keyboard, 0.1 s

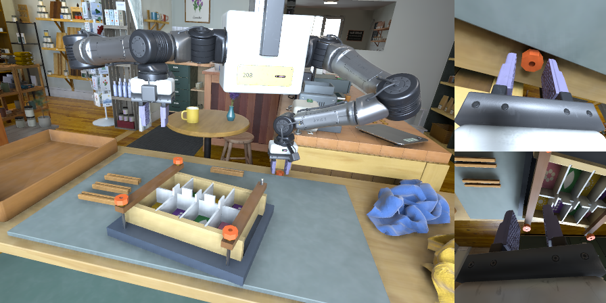R -172 200 655, 0 100 0, 100 0 0, 36. L 217 430 877, 0 100 0, -100 0 0, 39. Base. Camera 454, 2 39 92, 100 -6 0

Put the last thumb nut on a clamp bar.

L> f2 x21
